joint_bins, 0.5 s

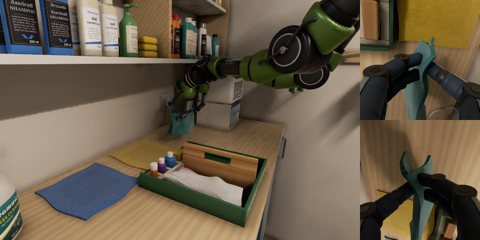R joints 9 17 81 17 -46 159, 693 -278 158, 24 3 -97, -96 -12 -24, 3, tips 0 -14 144, 12 4 146, -12 10 144. L joints -35 36 52 -39 -46 -128, 692 -112 159, 24 0 -97, 97 0 24, 2, tips 0 14 145, 12 -4 146, -12 -5 145. Torso joints 832. Base. Camera 300 655 386, 43 -86 -27, -89 -45 2

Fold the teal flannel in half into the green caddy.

128 128 128 127 128 128 0 128 128 128 128 128 128 128 128 128 128 128 129 128 128 128 0 128 128 128 128 128 128 128 128 128 128 128 128 128
